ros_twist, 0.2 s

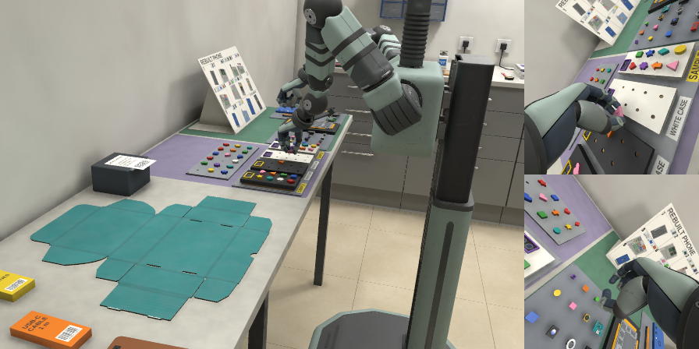R 448 -291 111, 0 1 -100, 100 1 0, 5, tips 14 26 91, 15 52 92, 5 37 62, -9 33 55. L 368 -8 56, -3 -12 -99, -90 43 -2, 14, tips 13 -26 104, 20 -53 105, 5 -52 105, -8 -34 52. Base. Camera 48 1477 557, 25 -90 -36, -96 -28 4

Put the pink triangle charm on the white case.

right_twist: {linear: {x: 0.003, y: 0.003, z: -0.001}, angular: {x: 0.00, y: 0.00, z: 0.00}}
right_gripper: {position: 0.006}
right_thumb: {thumb_x: 0.000, thumb_y: 0.000, thumb_z: 0.000}
right_index: {index_x: 0.000, index_y: 0.000, index_z: 0.000}
right_middle: {middle_x: 0.000, middle_y: 0.000, middle_z: 0.000}
right_ring: {ring_x: 0.000, ring_y: 0.000, ring_z: 0.000}
left_twist: {linear: {x: 0.148, y: 0.072, z: -0.001}, angular: {x: -0.64, y: 0.16, z: 0.24}}
left_gripper: {position: 0.000}
left_thumb: {thumb_x: 0.000, thumb_y: 0.000, thumb_z: 0.000}
left_index: {index_x: 0.000, index_y: 0.000, index_z: 0.000}
left_middle: {middle_x: 0.000, middle_y: 0.000, middle_z: 0.000}
left_ring: {ring_x: 0.000, ring_y: 0.000, ring_z: 0.000}
cmd_vel: {linear: {x: 0.000, y: 0.000}, angular: {z: 0.00}}
